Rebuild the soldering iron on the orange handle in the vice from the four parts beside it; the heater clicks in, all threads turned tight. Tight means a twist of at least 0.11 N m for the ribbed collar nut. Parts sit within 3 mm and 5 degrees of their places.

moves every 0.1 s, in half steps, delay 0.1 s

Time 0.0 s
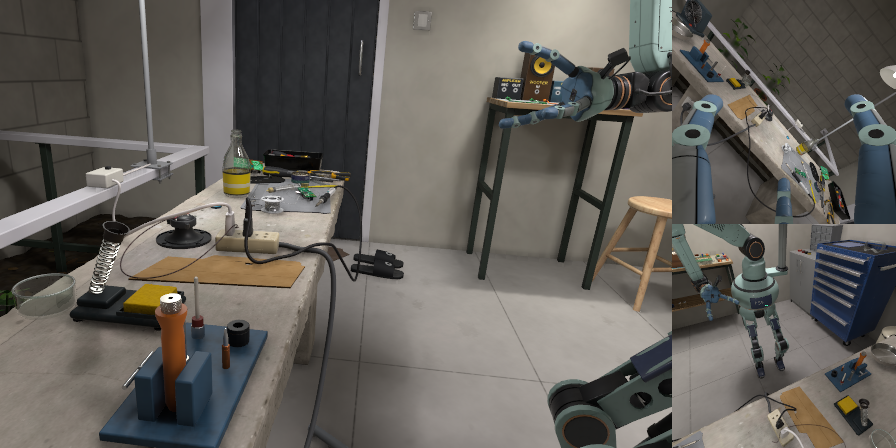C518 R583505460401507487485471594142t500418647i571541647m429541647e632415469

hold
B505502500
B516506500
B531511500
B544515500
B550517501
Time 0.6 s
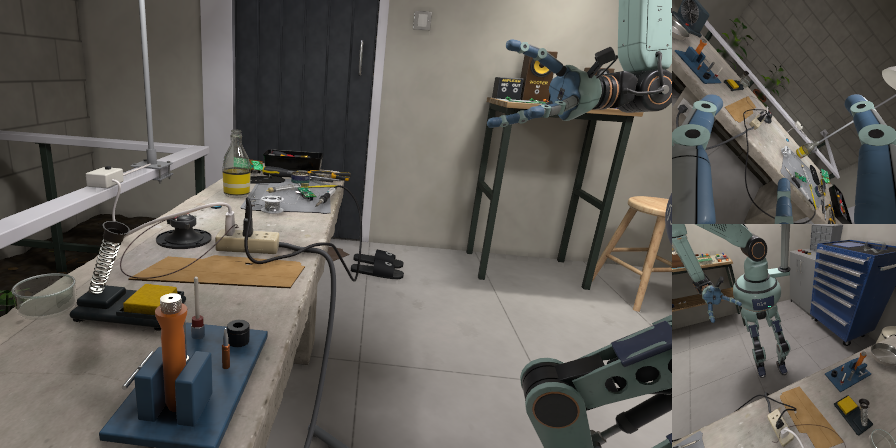C518 R574505458401507487485471594142t500418647i571541647m429541647e625415468

B547517501
B539514500
B527510500
B511504500
hold
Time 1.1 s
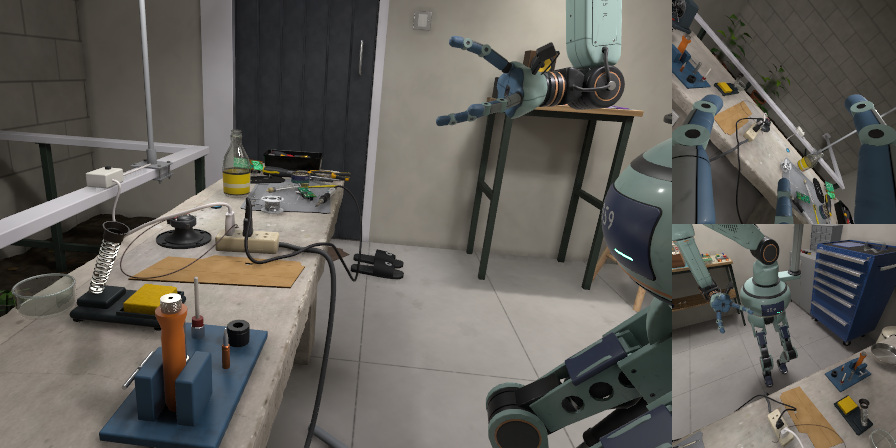C518 R551505455401507486485471594142t500418647i571541647m429541647e601415464

hold
hold
hold
hold
hold
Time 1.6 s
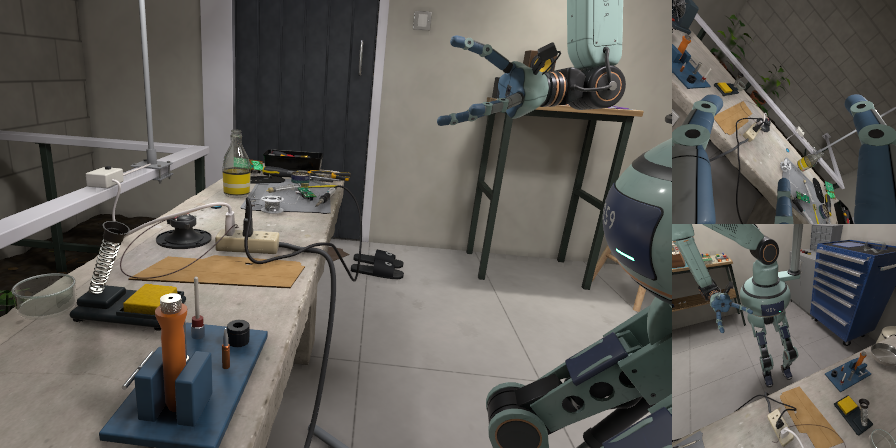C518 R552505455401507486485471594142t500418647i571541647m429541647e601415464

R483500486500496493500t500505500i495497500m505497500
R461500473500492486500t500512500i490494500m510494500
R440498457500486478500t500511500i490494500m510494500
R425500447501482472500t500509499i491495499m509495499
R419504441499480471500t500506500i491495500m509495500
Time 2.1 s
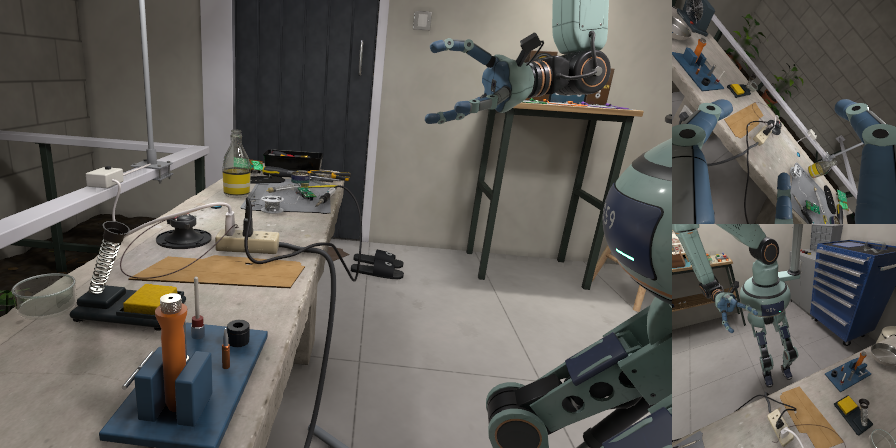C518 R543505448404519479474473593123t500430647i560535647m440535647e593409458

R417506437498478470500t500505500i490495500m510495500
R413508435496476469500t500506500i490494500m510494500
R412510434498476470500t500507500i490494500m510494500
R413512435498476470500t500508500i490494500m510494500
R416514435497476472500t500508500i490494500m510494500
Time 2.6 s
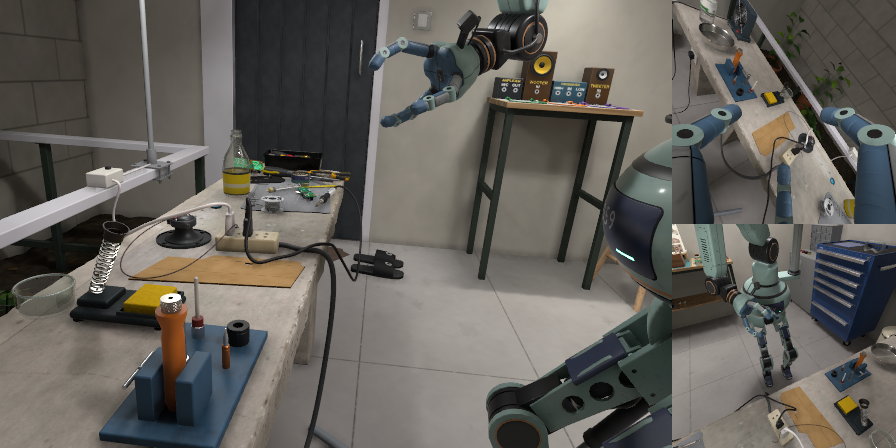C518 R520508430420543458449486585094t500440647i545526647m455526647e572398438

R419518437497476472500t500508500i490494500m510494500
R418520436498474470500t500509500i490494500m510494500
R419522437502476471500t500509500i489494500m511494500
R422524436504478472500t500511500i489494500m511494500
R427528437509480470500t500512500i489494500m511494500
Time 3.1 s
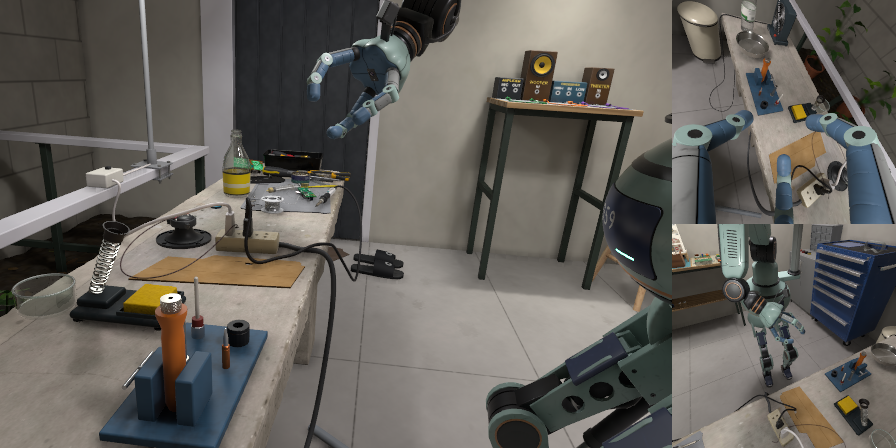C518 R498514411447562442429504570061t500454647i530517647m470517647e558397422

R429528440515482472500t500512500i490494500m510494500
R429530440522484476500t500512500i495497500m505497500
R432534440527486477500t500513500i497498500m504498500
R435536442529488481500t500503499i496497498m504497498
R437538443532488483500t500509496i486492493m514492493
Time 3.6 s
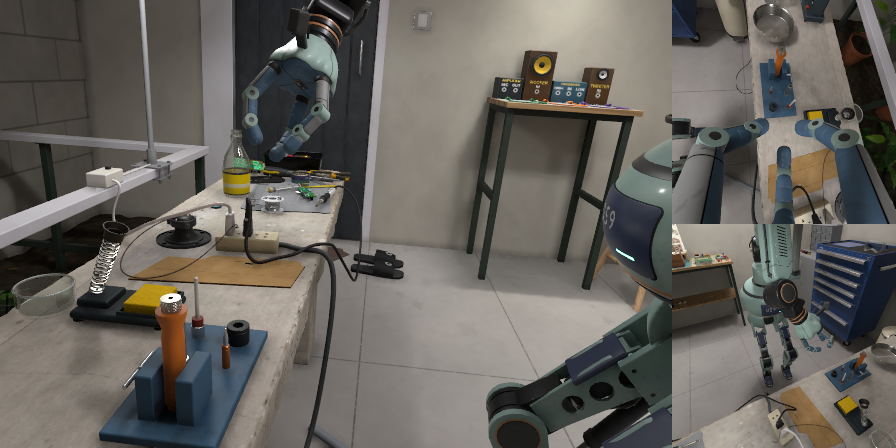C518 R480523395474582449420512559031t500474647i520511647m481511647e546402409

R441542444533490485500t500504499i496498498m504498498
R444546446534490488500t500510497i492496496m508496496
R448552448534488488500t500512496i488493494m512493494
R450558452535488487500t500497501i504502502m495502502
R458568459535490489500t500494504i511506506m489506506
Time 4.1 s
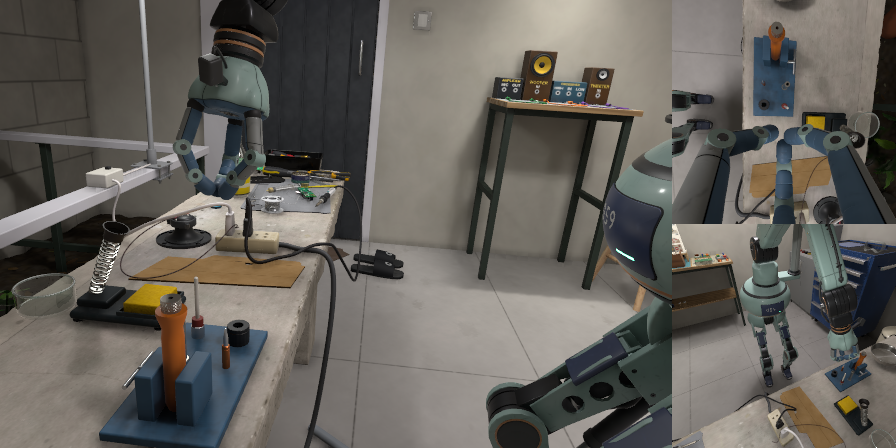C518 R465536381491596474415506552003t500486642i507503641m494503641e534413395

R467572467534490491500i511507505
R481564478529492492500
R490552489523494493500
R498528496m499501500
hold
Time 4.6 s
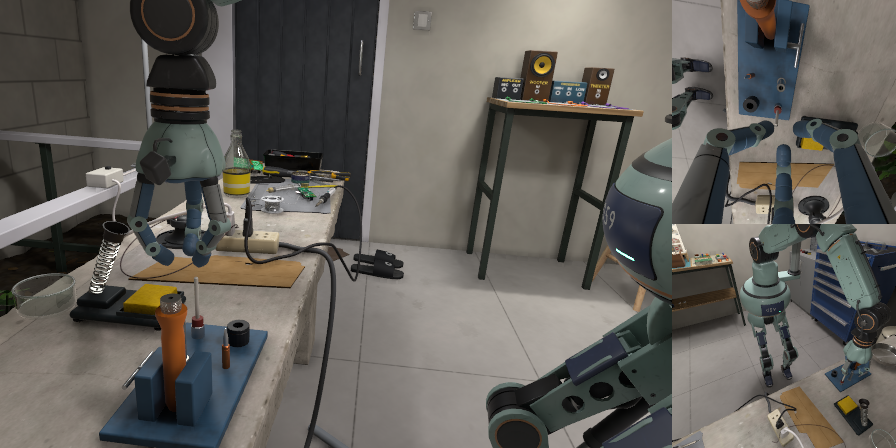C518 R459553375500600500411500546026t500478647i518510646m482510647e524432382

R502500501500500500500
hold
hold
hold
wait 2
R508522503
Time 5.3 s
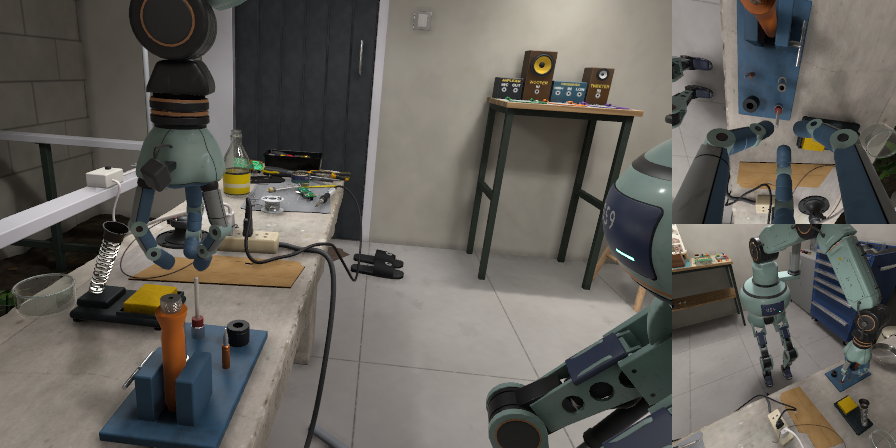C518 R459553375500600500411500546027t500478647i518510646m482511647e523433382

R514546504
R512564503
R509572501
R504564500
R500548500
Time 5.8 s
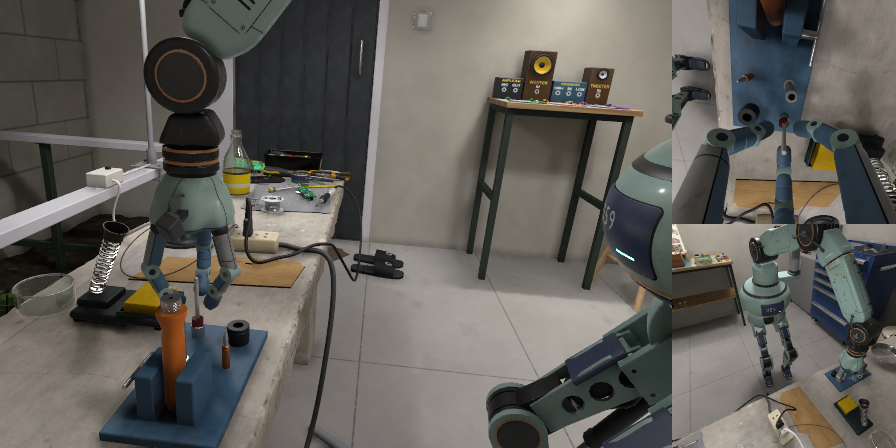C518 R462567376500600500411500546027t500478647i518510646m482511647e521441382

R499526502
R499508502
hold
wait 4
R501502498t500505500i496498500m505497500
R501504498
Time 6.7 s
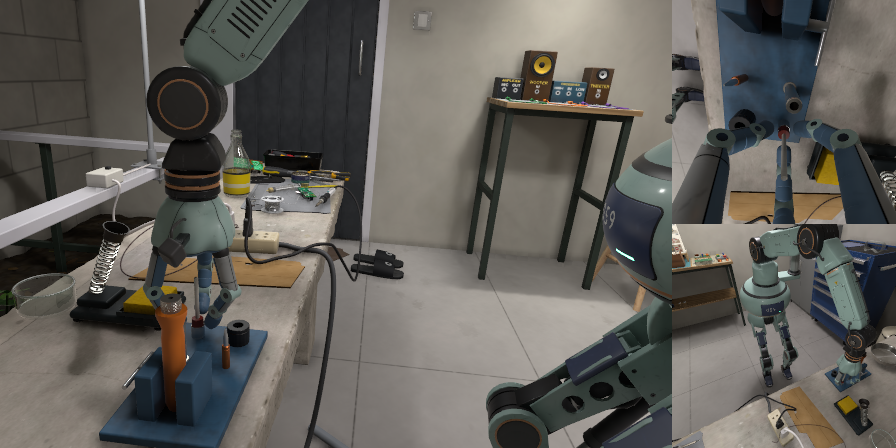C518 R462572376500600500411500546027t500478647i518510646m482511647e520446382

R500504500t500505500i496498500m505497500
Rt500505500i496498500m505497500
Rt500505500i496498500
Rt500502499i498499499m503498498
Rt500505497i493496496m508496495
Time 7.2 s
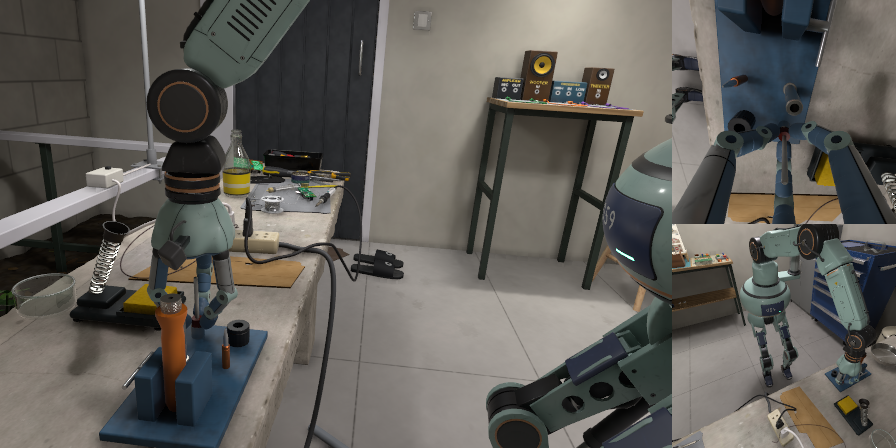C518 R462573376500600500411500546012t500486647i513508647m488507647e520446382

Rt500509495i489493494m512493493
Rt500510495i488493493m512493493
R500498500m512493493
R500482500i488493493
R499464497
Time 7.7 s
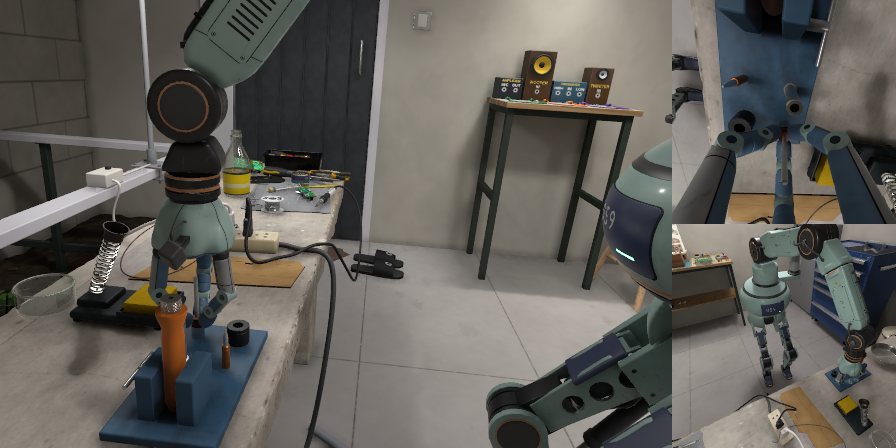C518 R462573376500600500411500546009t500487646i511507646m490506646e520446382

R500452488
R502450478
R505442456
R508432436
R508428424
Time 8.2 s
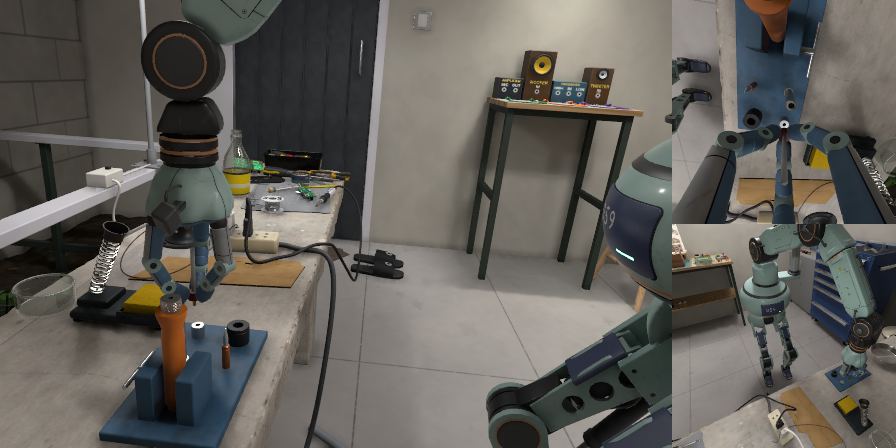C518 R462561371500600500411500546009t500487646i511507646m490505646e522436379

R510432421
R510438421498500499500
R509448423
R506468438
R505488458
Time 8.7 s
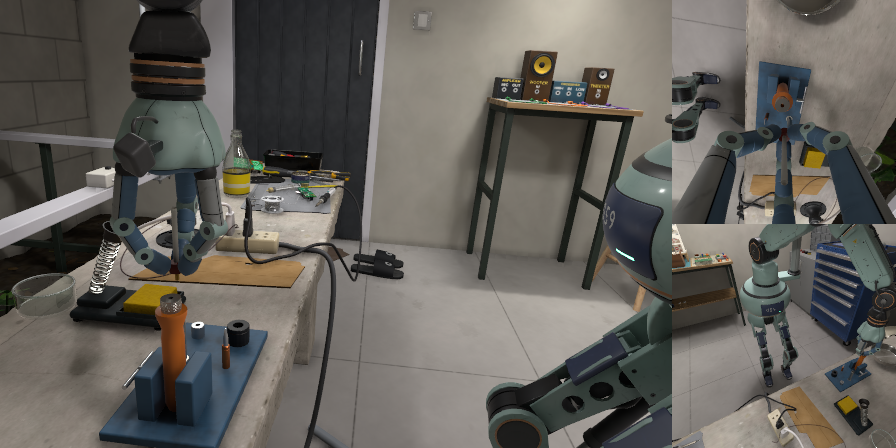C518 R465543350500600500411500546009t500487646i511507646m490505646e528425369

R501498479
hold
hold
hold
hold
hold
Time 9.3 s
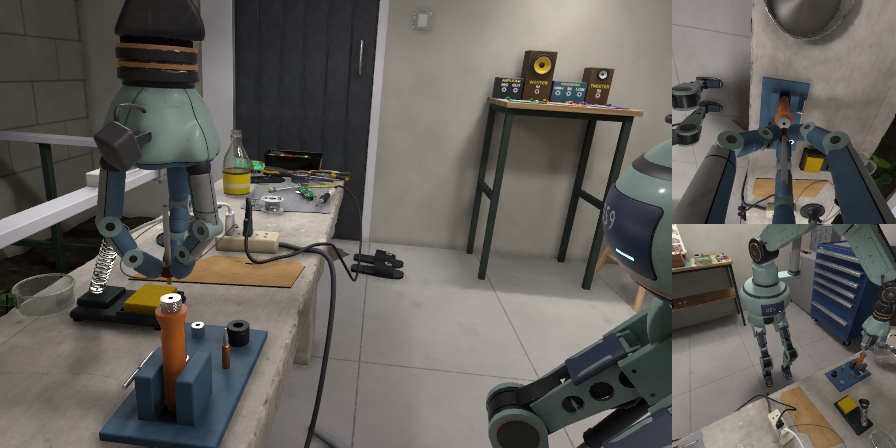C518 R465541344500600499411500546009t500487646i511507646m490505646e529424366

hold
R500502500
R500508500498500499500
R500512500
R501512503498500499500
R501510503
R500512500
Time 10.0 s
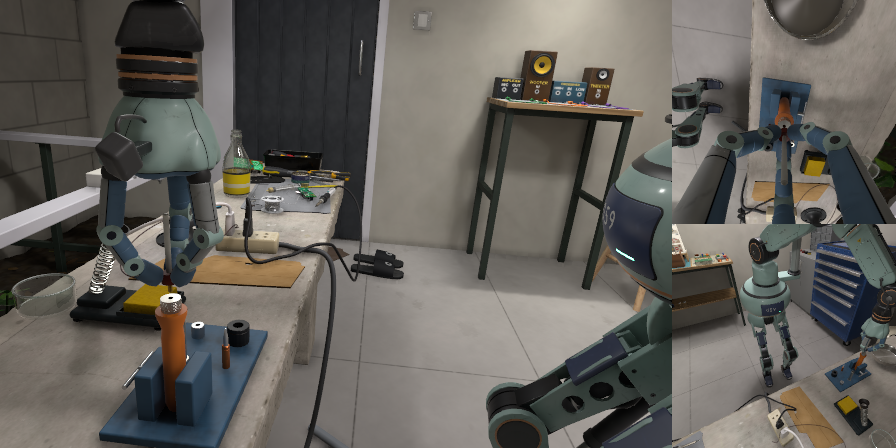C518 R466544344501600498411502546009t500487646i511507646m490505646e528426366

R500512500
R500512500
R500510500
R500510500
R500512500
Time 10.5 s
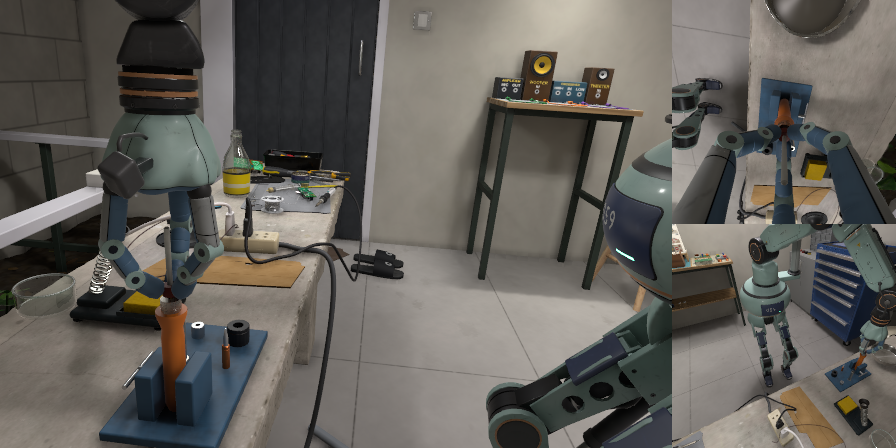C518 R465547344501600498411502546009t500487646i511507646m490505646e527428366

R500512500
R500500500
hold
hold
hold
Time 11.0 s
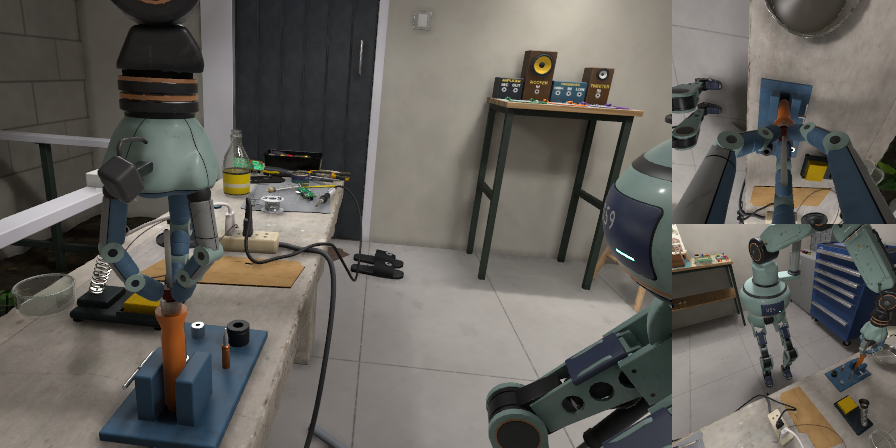C518 R465547344501600498411502546009t500488646i511506645m490505646e527428366

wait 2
R503508499t500510495i489492493m511494494
R503516499t500515492i482488488m518490489
R502520501t500518490i478486485m522488486
R502522501t500518490i478486485m522488485
R502522501i477488485m523487484
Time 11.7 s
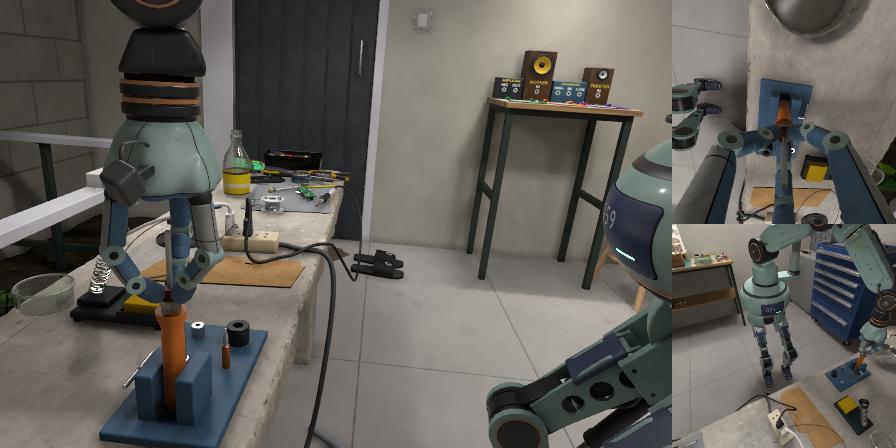C518 R465548344500600498411501546007t500488645i511506645m491505645e527429366

hold
R502512501
R503504499
R500498500
R500494500
hold
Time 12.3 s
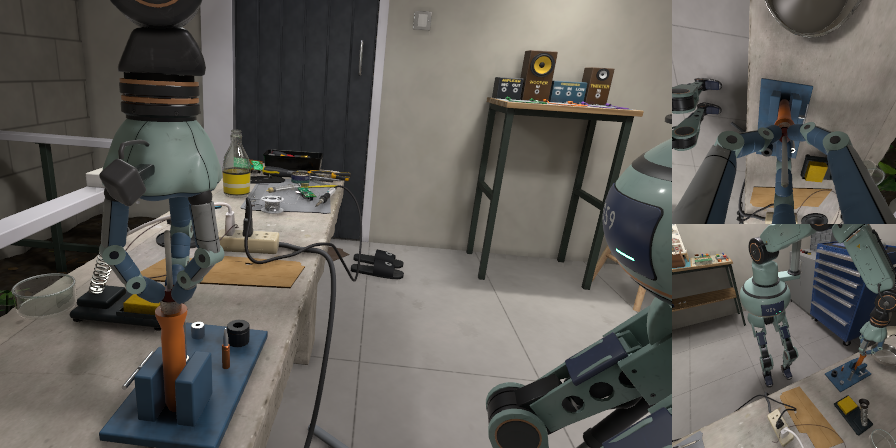C518 R465548344501600498411501546008t500488645i511507645m491505645e527428366

hold
R500500500
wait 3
R500496500500498500500t500515492i480488487m520489486
R500496500500496500500t500507497i491495495m509495495
R502496501500494500500t500499500i501500500m499500500
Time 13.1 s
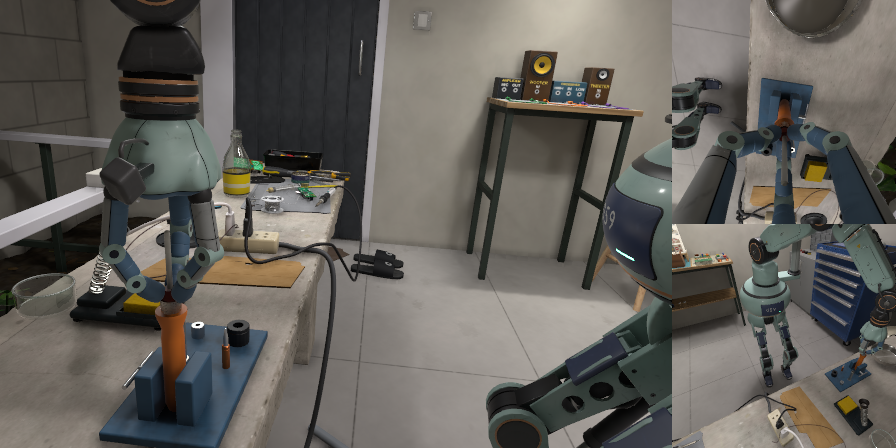C518 R465547344501600498411502545008t500488646i511506646m491505646e527428366

R502492501499494502500t500498500i502501500m498501500
R500472500500496500500t500496500i503502500m496502500
R500450500500496500500t500493500i505503500m493505500
R500428500500496500500
R501418503500494500500
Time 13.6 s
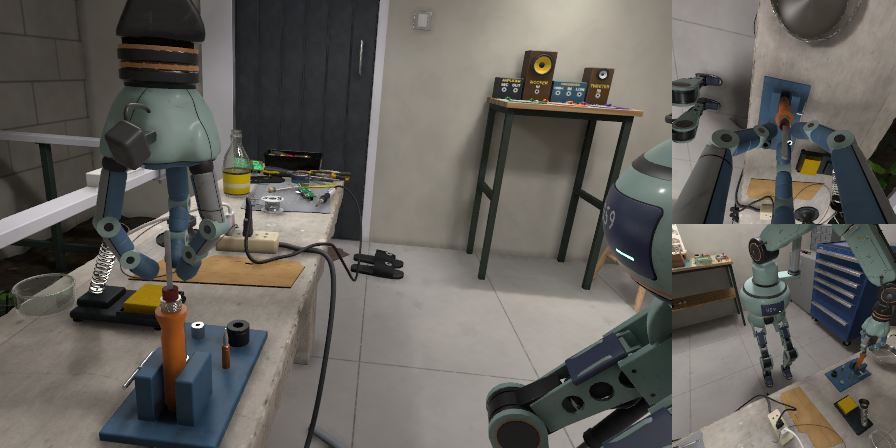C518 R466540344500600498409501541021t500481646i516509646m485509646e529424367

R509436515
R517468532501496498500
R522512547500494500500
R527552555500494500500t500499500
R526580552500494500500
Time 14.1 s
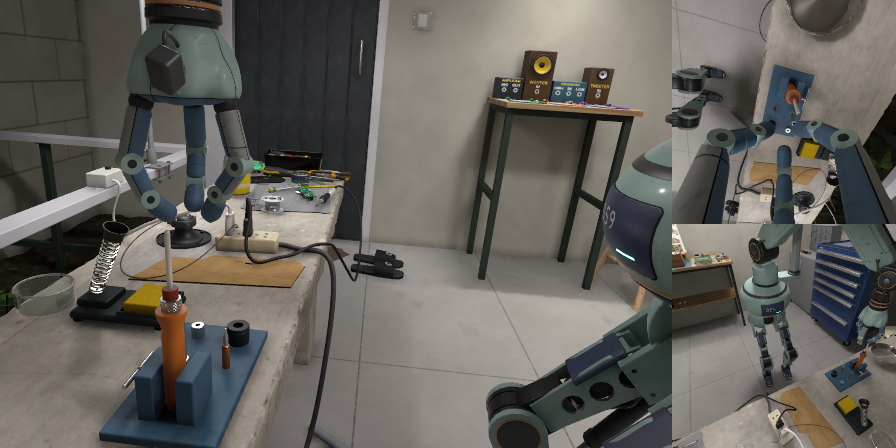C518 R470532352500600498407501536026t500479646i518510646m482511646e534414371

R520594539502494501500
R515602529502494501500
R508596517500494500500
R504580509500494500500
R502558504
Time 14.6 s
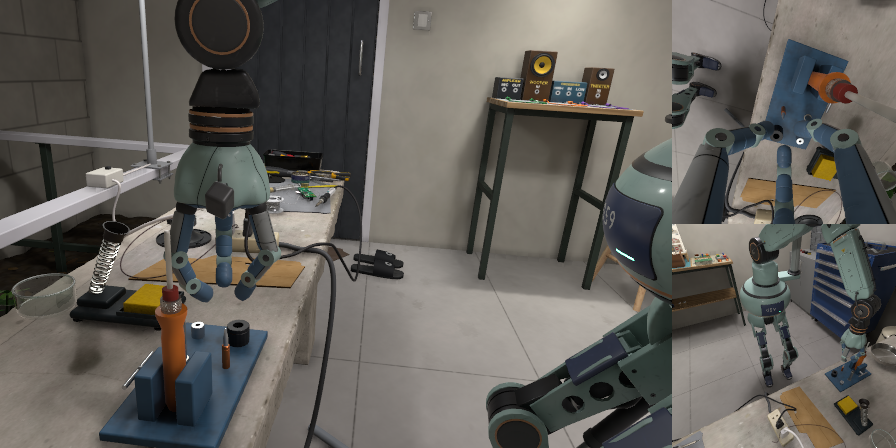C518 R474557361501600498405501531027t500478646i518510646m482511646e527425374

R503530499
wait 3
R500500500
hold
hold
R499524502
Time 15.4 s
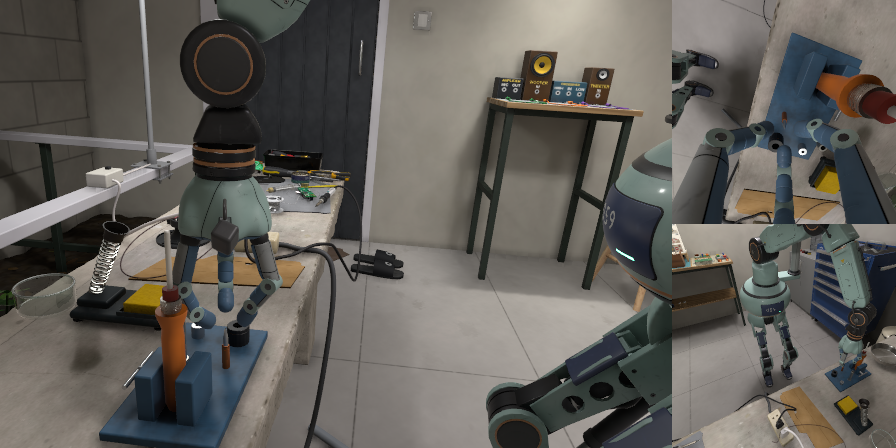C518 R474562361500600499405500530027t500478646i518510646m482511646e525431374

R497548501503500499500
R498556499
R500548500
R502528501
hold
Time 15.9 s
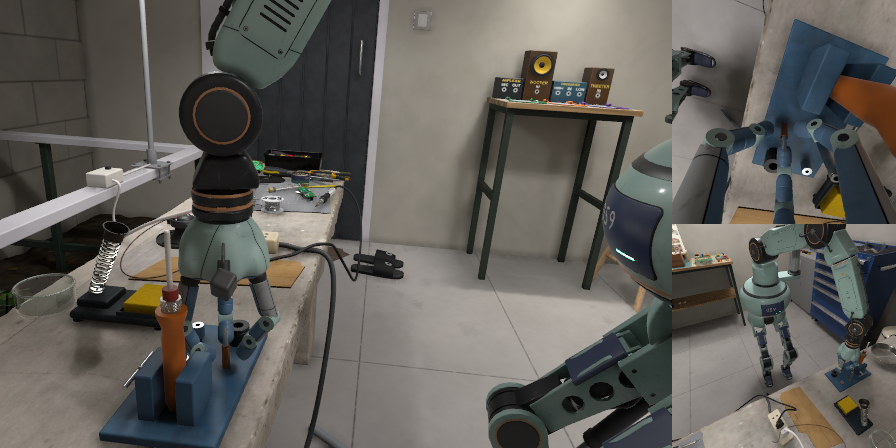C518 R474574361501600500405501530027t500478646i518510646m482511646e522440373

hold
hold
Rt500504500i496498500m503498500
hold
Rt500504500m504498500
Rt500504500i496498500m504498500
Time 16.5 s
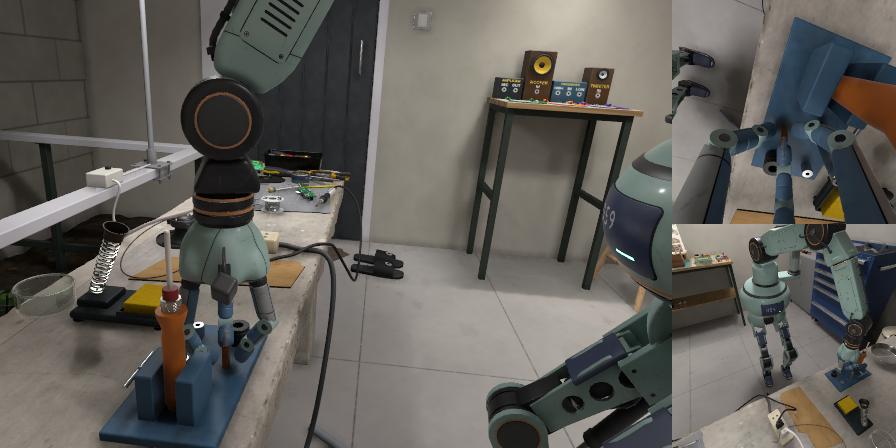C518 R474574361500600500405500530020t500482646i515509646m484509646e522441373

Rt500504500i496498500m504498500
Rt500504500i496498500m504497500
Rt500504500i496498500m504497500
Rt500504500i496498500m504497500
Rt500501500i497498499m503498499
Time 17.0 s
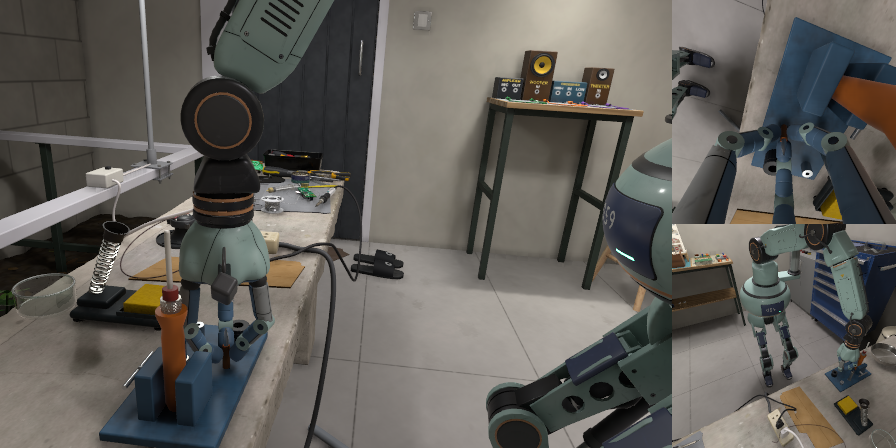C518 R474574361500600500405500530008t500488646i510506647m490506647e522441373

Rt500504498i493496496m506496496
Rt500506497i492495495m508496495
Rt500507497
R500492500
R500476500m506496497
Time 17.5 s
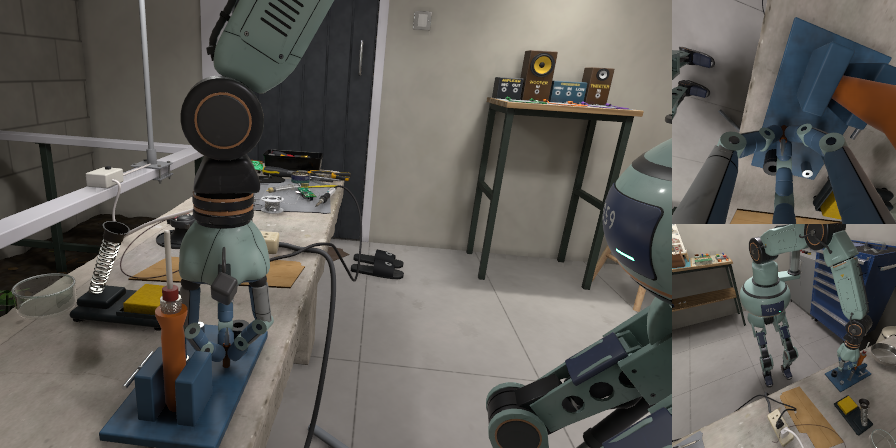C518 R474574361500600500405500530004t500489646i508505646m492505645e522441373

R500452500m506495497
R498428499
R498410499
R498398496
R492392486i493495496m507495496
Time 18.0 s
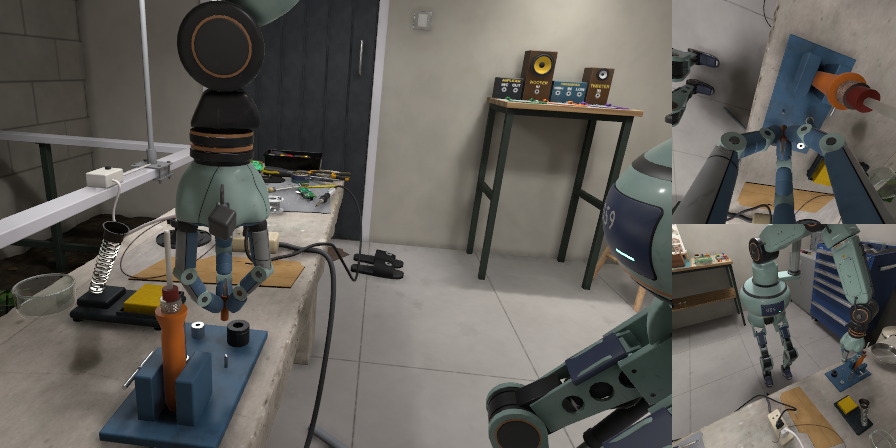C518 R473556361500600500405500530004t500489646i508505646m492505646e526428374

R487396473t500507497
R479402458
R472414444t500507496
R471432441
R474454448
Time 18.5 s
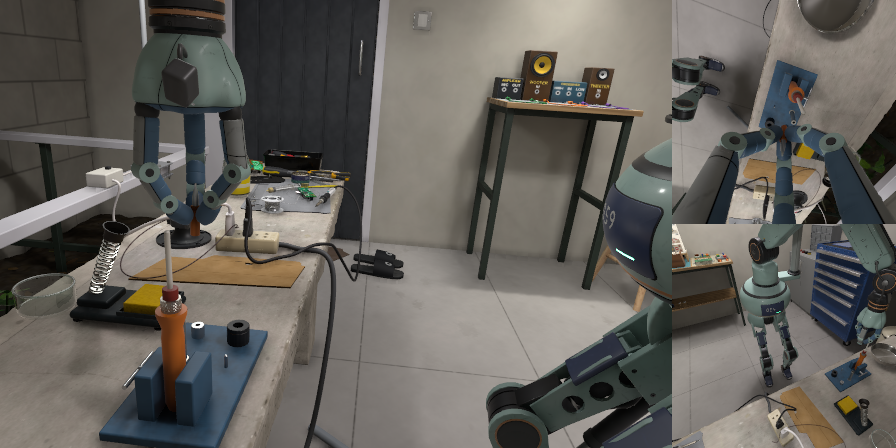C518 R468530350500600500404500530004t500490646i508505646m492505646e533414371

R482474465
hold
R499500497
hold
hold
hold
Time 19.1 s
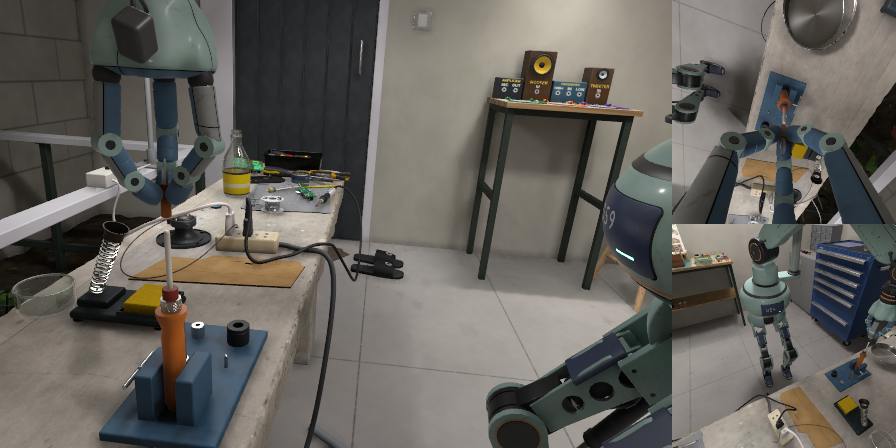C518 R465525344500600500404500530004t500490646i508505646m492505646e534415367

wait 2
R500502500m507494495
R500508500
R500512500503500499500
R500512500
R498510499501500498500t500505498i496496498m503496498
R498510499501500498500
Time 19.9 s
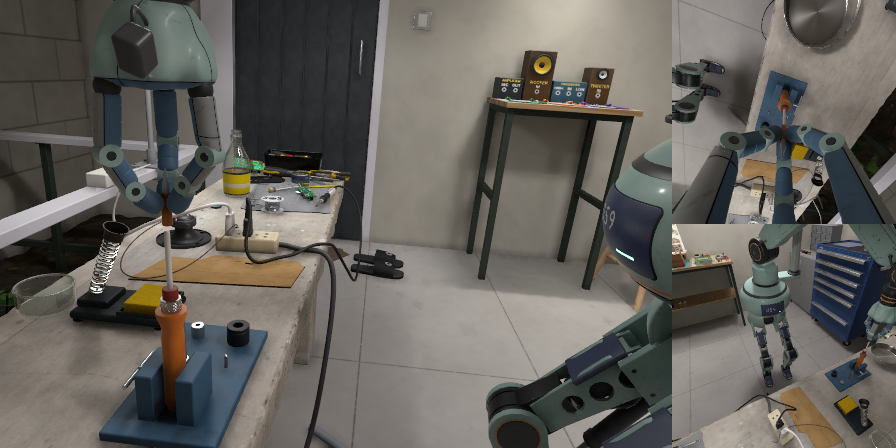C518 R466527344501600501404500530004t500489646i508505646m492504646e533416367

R500512500
R500512500
R500512500
R500512500
R500510500
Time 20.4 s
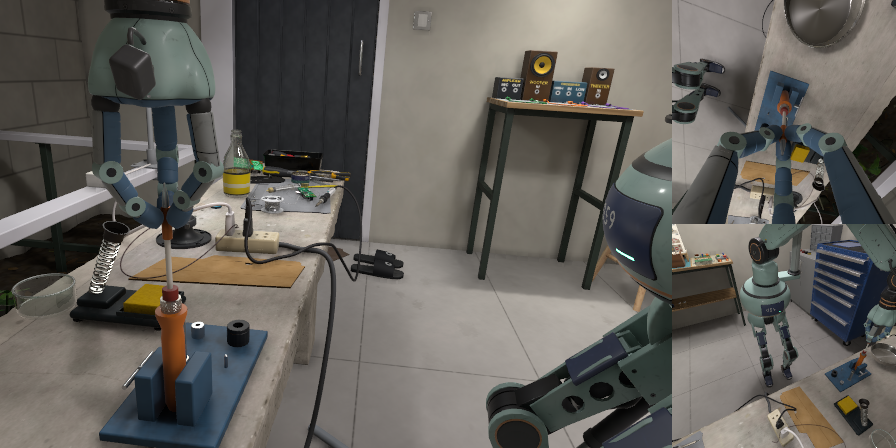C518 R465530344502600502404501530004t500489646i509505646m491504646e532419366

R500510500
R500512500
R500512500
R500512500
R500512500
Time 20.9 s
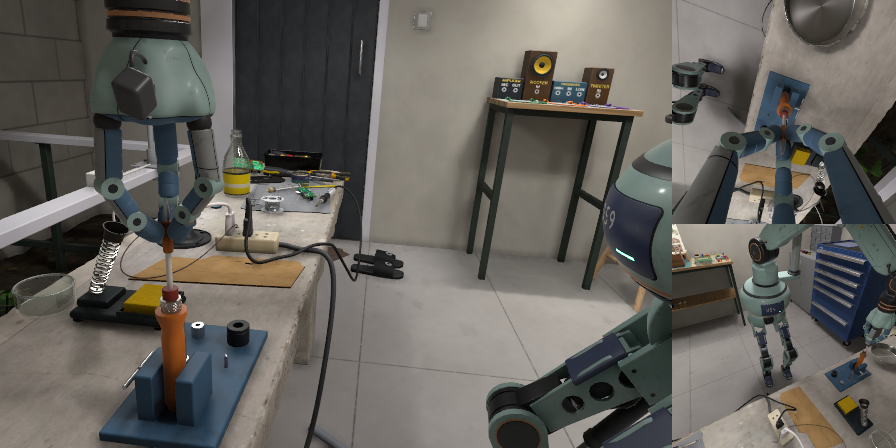C518 R465533344502600502404501530004t500489646i509505646m491504646e531420366

R500510500
R500508500
R500498500t500507497i495496497m506496497
hold
Rt500507496
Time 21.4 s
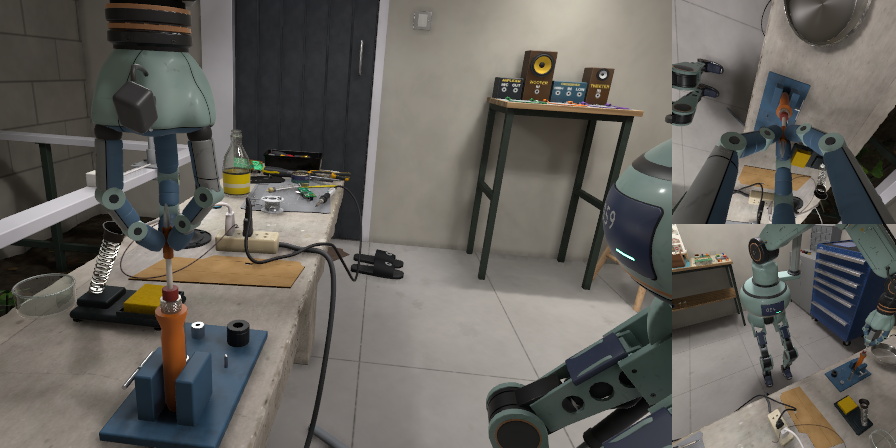C518 R465535344502600502404501530004t500489646i509504646m491504646e530421366

Ri494496497m506495496
R500500500
hold
R500500500500498500500t500503498i497498498m503497498
R500500500500496500500t500501500i500500499m500500501
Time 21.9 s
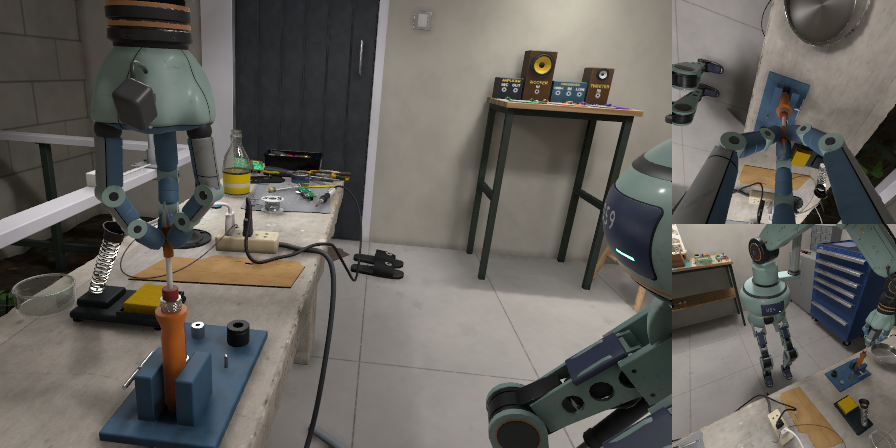C518 R465534344502600501404501530004t500490646i509505646m491504646e530421366

R500500500500496500500t500498500i502501500m498501500
R500500500500494500500t500496500i504502500m496502500
R500492500500492500500t500490500i509505500m491505499
R500482500500486500500m492505500
R502470501500478500500
